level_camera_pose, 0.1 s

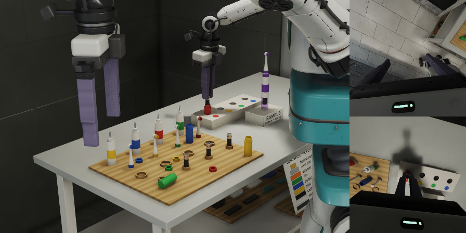R 98 661 1922, -4 100 5, 65 -1 76, 13. L -135 377 954, 0 100 0, 17 0 99, 128. Base. Camera 769, -1 36 93, 100 2 0
R525665731496600505565499576013 L466594488500600500517500599128 B500500500

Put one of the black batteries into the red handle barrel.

R525667731496600505565499576000
